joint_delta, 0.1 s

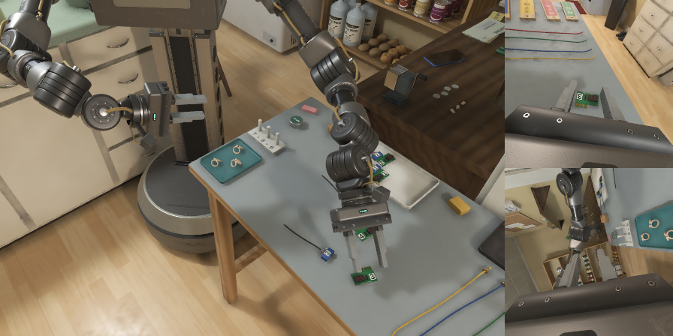R joints 71 -2 -66 62 -61 36 -53, 479 191 1023, -48 84 -25, 12 -22 -97, 32. L joints 36 42 -20 64 -21 -35 -125, 735 572 849, 79 24 -56, 29 -96 0, 44. Torso joints 719. Camera 1165 385 1572, -68 -8 -73, -10 99 -1

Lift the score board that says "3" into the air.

L502498498497503502497500
